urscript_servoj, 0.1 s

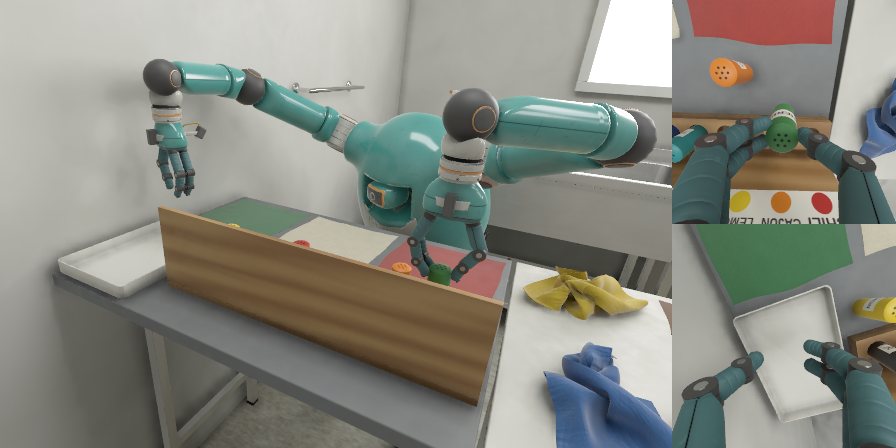R joints 141 57 -106 57 119 -94 -65, 638 -243 141, -2 -1 -100, -2 100 -1, 44, tips 0 -31 146, 12 29 147, -12 30 147. L joints 147 94 -105 99 -68 94 138, 491 365 133, 0 0 -100, -27 96 0, 27, tips 0 22 145, 12 -21 146, -12 -23 147. Torso joints 357. Base. Camera 1008 612 425, -68 -63 -38, -70 72 5
servoj([2.4621, 0.9901, -1.8467, 0.9969, 2.0788, -1.6343, -1.1383]) # right
rq_move(167) # right
set_thumb([0.000, -0.031, 0.146]) # right
set_index([0.012, 0.029, 0.147]) # right
set_middle([-0.012, 0.030, 0.147]) # right
servoj([2.5656, 1.6413, -1.8325, 1.7325, -1.1937, 1.6420, 2.4168]) # left
rq_move(200) # left
set_thumb([0.000, 0.022, 0.145]) # left
set_index([0.012, -0.021, 0.146]) # left
set_middle([-0.012, -0.023, 0.147]) # left
set_torso([0.357])
set_base([0.000, 0.000, 0.0000])

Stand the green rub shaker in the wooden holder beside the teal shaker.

servoj([2.4615, 0.9902, -1.8465, 0.9959, 2.0794, -1.6343, -1.1393]) # right
rq_move(166) # right
set_middle([-0.012, 0.029, 0.147]) # right
servoj([2.5354, 1.5178, -1.8146, 1.6427, -1.1740, 1.6108, 2.4416]) # left
rq_move(230) # left
set_thumb([0.000, 0.009, 0.141]) # left
set_index([0.012, -0.013, 0.144]) # left
set_middle([-0.012, -0.011, 0.144]) # left
set_base([0.000, 0.000, 0.0003])
